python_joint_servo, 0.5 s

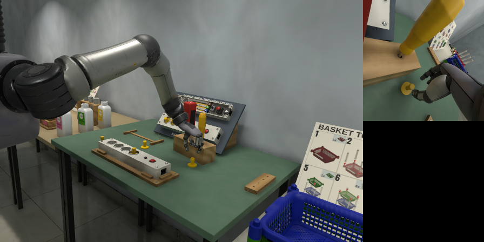R joints 116 16 14 73 -72 -60 124, 576 -293 67, 0 0 -100, 9 -100 0, 18, tips 12 18 104, 13 60 105, 6 36 62, -8 34 55. Torso joints 762. Base. Camera -307 -666 433, 87 42 -26, 45 -89 5
arm.servo_j([2.017, 0.278, 0.244, 1.278, -1.250, -1.041, 2.163])
arm.gripper.move(0.018)
arm.move_thumb(0.012, 0.018, 0.104)
arm.move_index(0.013, 0.060, 0.105)
arm.move_middle(0.006, 0.036, 0.062)
arm.move_ring(-0.008, 0.034, 0.055)
torso.move(0.762)
base.move(0.000, 0.000, 0.000)

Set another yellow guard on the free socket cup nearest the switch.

arm.servo_j([1.933, 0.258, 0.230, 1.232, -1.254, -0.997, 2.193])
arm.gripper.move(0.009)
arm.move_thumb(0.013, 0.024, 0.104)
arm.move_index(0.013, 0.054, 0.105)
arm.move_middle(0.006, 0.037, 0.062)
arm.move_ring(-0.008, 0.034, 0.054)
